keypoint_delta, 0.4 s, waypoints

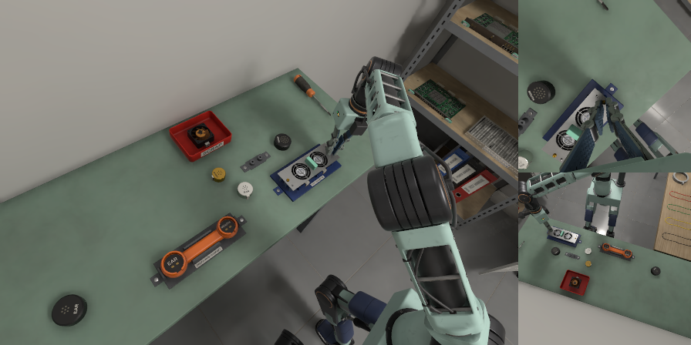R 333 667 520, -1 100 0, 99 1 10, 8. Base. Camera 722, 13 84 52, 99 -15 0

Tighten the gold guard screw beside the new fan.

R500500500489500484511500516 B500501500
